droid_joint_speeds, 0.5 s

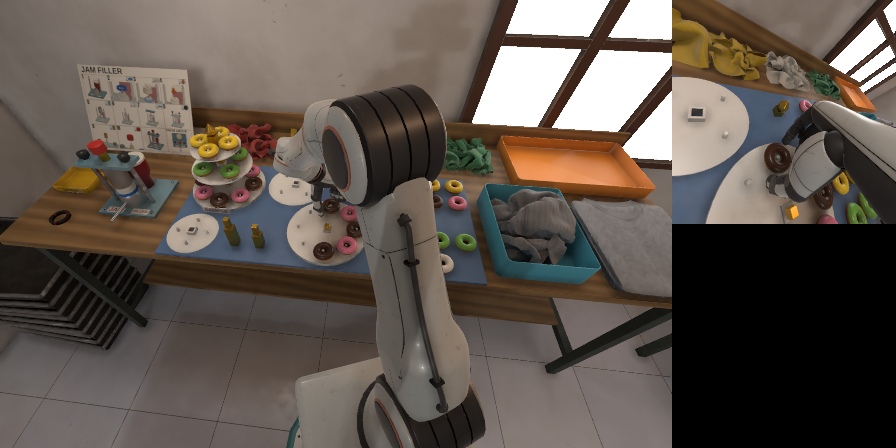R joints -11 26 105 -64 55 90, 659 -2 47, -1 1 -100, 50 -86 -1, 42, tips 21 22 177, 22 110 178, 9 61 100, -14 58 89, -31 56 81. Torso joints 463. Base. Camera 17 139 726, 63 -15 -76, -23 -97 0

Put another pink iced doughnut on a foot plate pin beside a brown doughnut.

[0.00, 0.00, 0.00, 0.00, 0.01, 0.00, 0.59, 0.000, -0.010, 0.000, 0.000, 0.008, 0.000, 0.000, 0.000, 0.006, -0.001, -0.002, 0.006, 0.001, -0.002, 0.006, 0.000, 0.000, 0.000, 0.000]
